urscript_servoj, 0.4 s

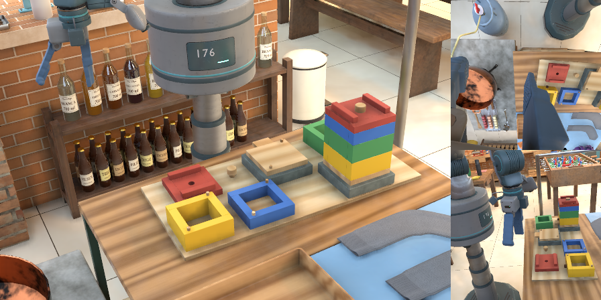R joints 37 39 94 0 47 -37, 502 -358 332, 0 0 -100, 0 100 0, 90. Torso joints 373. Camera 1784 -288 879, -84 16 -52, 22 97 -5
servoj([0.6494, 0.6836, 1.6345, 0.0005, 0.8213, -0.6498])
rq_move(0)
set_torso([0.373])

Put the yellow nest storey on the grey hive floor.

servoj([0.6267, 0.7092, 1.6203, 0.0001, 0.8122, -0.6357])
rq_move(28)
